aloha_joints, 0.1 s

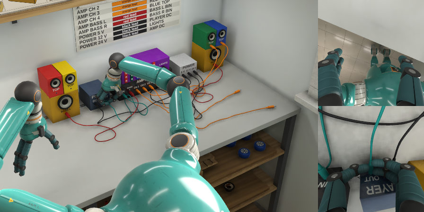R joints 114 84 -75 67 101 -81 -63, 645 -441 25, 23 8 -97, 27 95 14, 4, tips 0 -12 130, 12 9 129, -12 10 131. L joints 157 74 -73 105 -46 113 -14, 370 167 259, 0 0 -100, 0 -100 0, 126, tips 0 75 145, 12 -74 147, -12 -74 147. Torso joints 323. Base. Camera -604 873 1231, 49 -67 -56, -80 -60 2
[2.743, 1.294, -1.272, 1.830, -0.811, 1.975, -0.243, 1.00, 0.000, 0.075, 0.145, 0.012, -0.074, 0.147, -0.012, -0.074, 0.147, 1.989, 1.463, -1.303, 1.174, 1.760, -1.418, -1.102, 0.03, 0.000, -0.012, 0.130, 0.012, 0.009, 0.129, -0.012, 0.010, 0.131, 0.323, 0.000, 0.000, 0.000]

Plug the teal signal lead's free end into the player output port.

[2.741, 1.292, -1.273, 1.828, -0.813, 1.975, -0.245, 1.00, 0.000, 0.075, 0.145, 0.012, -0.074, 0.147, -0.012, -0.074, 0.147, 1.987, 1.469, -1.298, 1.183, 1.756, -1.409, -1.097, 0.00, 0.000, -0.004, 0.124, 0.012, 0.005, 0.126, -0.012, 0.003, 0.126, 0.323, 0.000, 0.000, 0.000]
